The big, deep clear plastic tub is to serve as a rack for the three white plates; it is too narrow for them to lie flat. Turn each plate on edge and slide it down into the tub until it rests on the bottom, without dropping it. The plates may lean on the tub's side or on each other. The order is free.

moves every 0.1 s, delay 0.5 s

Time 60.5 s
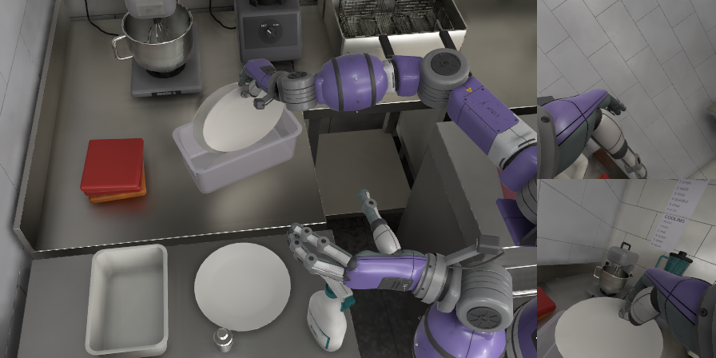C553 R484731492461589526466460585000t516542624i517555625m507545562r490543556e587689459 L521654353444495583582508556096t515512623i521394624m504394625r487393622e570732311

R501510498
R501504499t501515494i501486494
hold
hold
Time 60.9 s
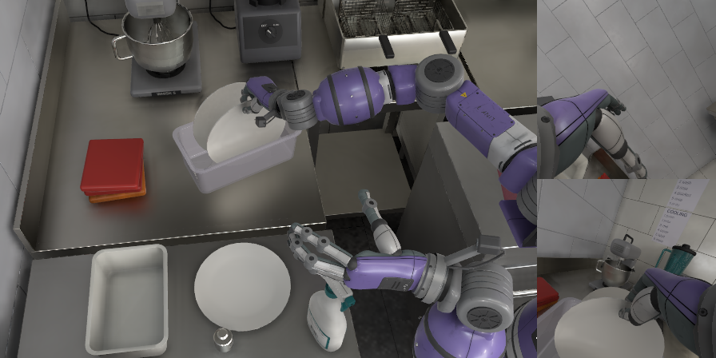C553 R485742490461588526466460585000t516542624i517555625m507545562r490543556e586692459 L521654353444495583582508556096t515512623i521394624m504394625r487393622e570732311

hold
hold
hold
R500499499
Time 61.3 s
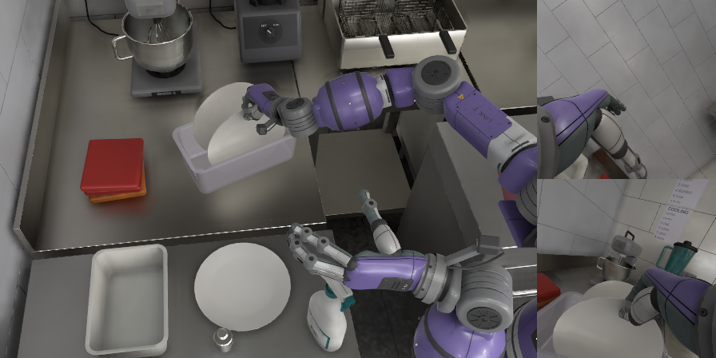C553 R485747490461588526466460585000t516542624i516555625m507545562r490543556e585692458 L521654353444495583582508556096t515512623i521394624m504394625r487393622e570732311

R500501499
R500503500
R500504500
R500504499
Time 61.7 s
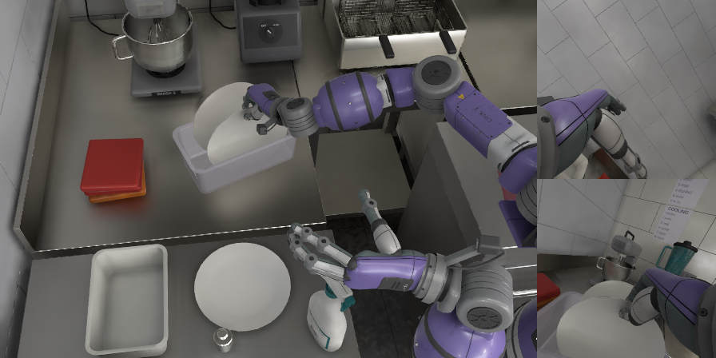C553 R485747490461589526466460585000t516542624i516555625m507545562r490543556e585692458 L521654353444495583582508556096t515512623i521394624m504394625r487393622e570732311

R501503499
R501498500
R500498500
hold
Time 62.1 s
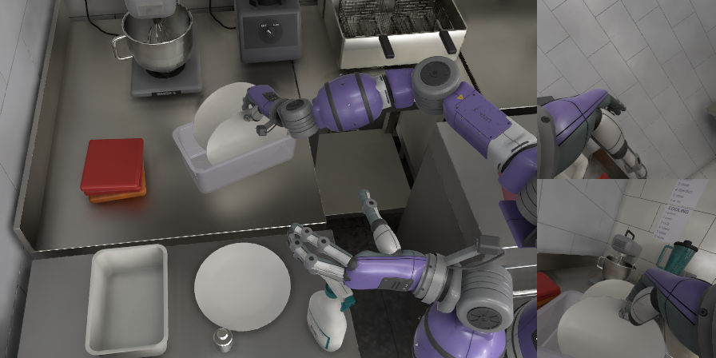C553 R485748490461589526466460585000t516542624i516555625m507545562r490543556e585693458 L521654353444495583582508556096t515512623i521394624m504394625r487393622e570732311

hold
hold
hold
R503499494
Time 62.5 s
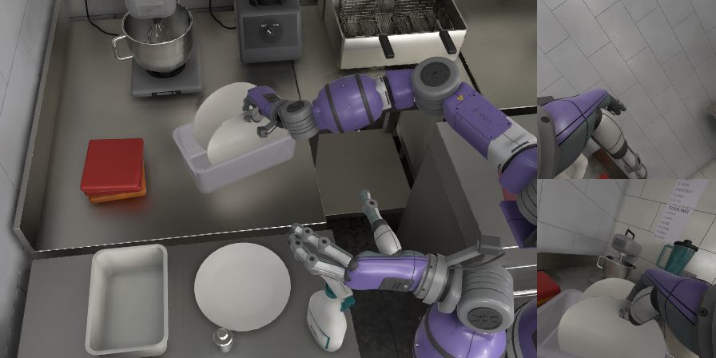C553 R485749490461589526466460585000t516543623i516555625m507545562r490543556e584693458 L521654353444495583582508556096t515512623i521394624m504394625r487393622e570732311

R506500489
R508501486
R509502484
R508502485
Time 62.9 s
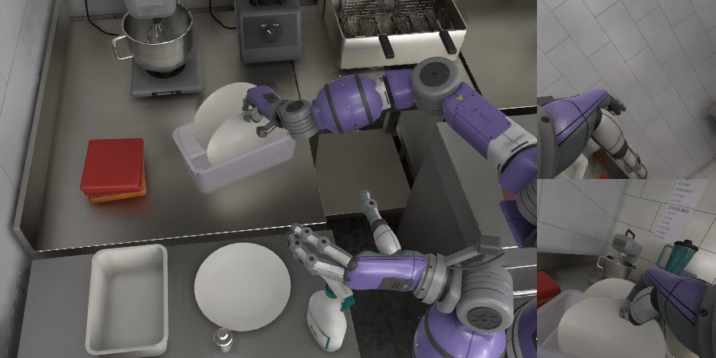C553 R485749490461589526466460585000t516543623i516555625m507545562r490543556e584693458 L521654353444495583582508556096t515512623i521394624m504394625r487393622e570732311

R507502488t500514495
R505501493
hold
hold
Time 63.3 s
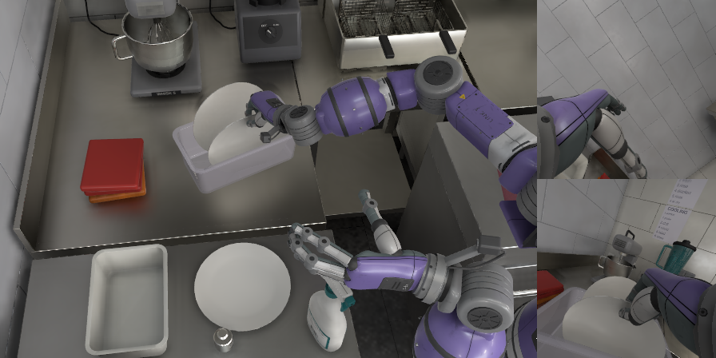C553 R487749485461588526466460585000t516543623i516555625m507545562r490543556e586693459 L521654353444495583582508556096t515512623i521394624m504394625r487393622e570732311

R500501501
R500502501t500511496i502489496
Rt500504499i501496499
Rt500499500i500501500
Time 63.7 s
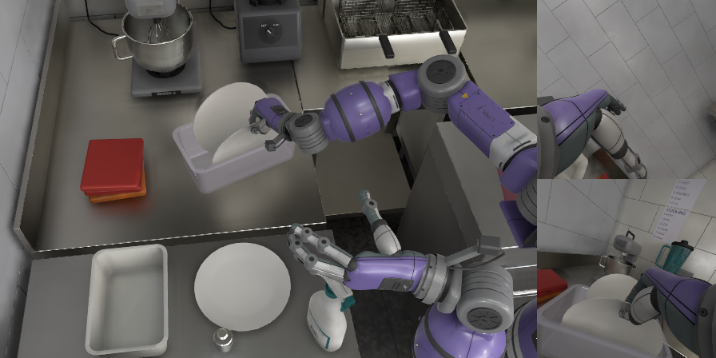C553 R490749480461588526466460585000t516543624i516555625m507545562r490543556e588693460 L521654353444495583582508556096t515512623i521394624m504394625r487393622e570732311

Rt500499500i500501500
Rt500498500i500502500
Rt500498500
Rt500493500i499505500m500500502r500499501
Rt500492500i499505500m500497504r500499505
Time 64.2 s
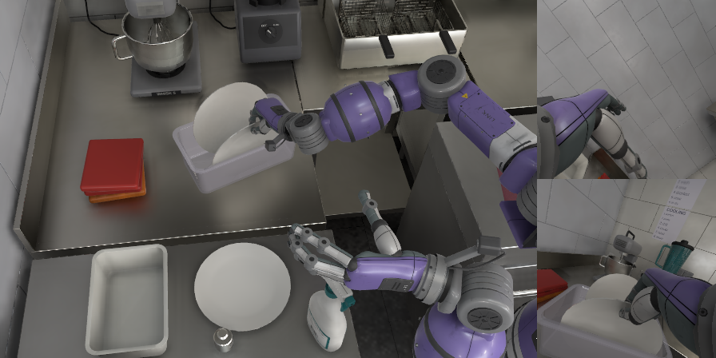C553 R490749480461588526466460585000t516542624i516556625m507545562r490543556e588693460 L521654353444495583582508556096t515512623i521394624m504394625r487393622e570732311

Rt499493500i499503500m500500505r500498506
Rm500498505r500498506
Rm499500507r500499505
hold
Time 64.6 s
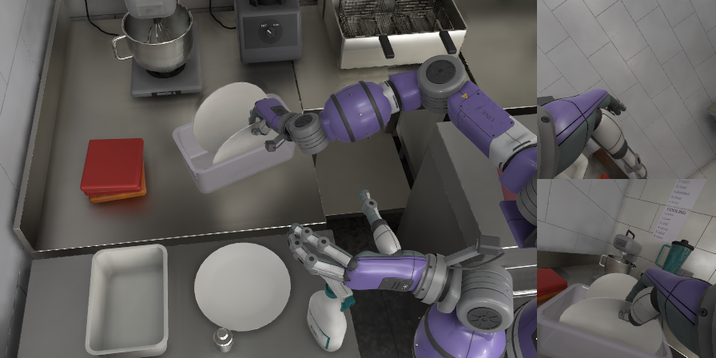C553 R490750481461588526466460585000t516540624i516558625m507545562r490543556e588693460 L521654353444495583582508556096t515512623i521394624m504394625r487393622e570732311

Rm500501504r500500502
Rr500500501
R500498500m500501502
R500491500
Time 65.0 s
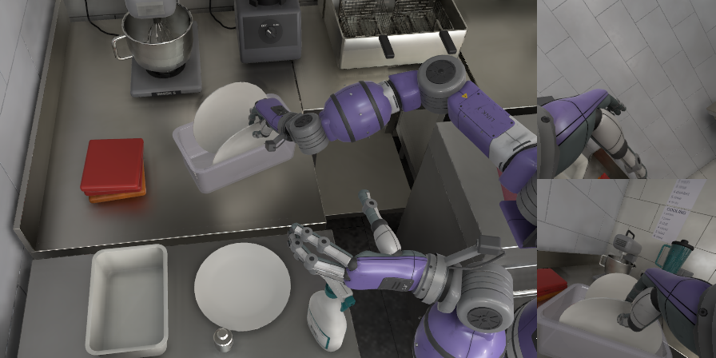C553 R490750481461588526466460585006t515532624i515562625m507544567r490540562e588693460 L521654353444495583582508556096t515512623i521394624m504394625r487393622e570732311

R500482500
R499471500499501499500
R499465497496503497500
R499468484491507494500
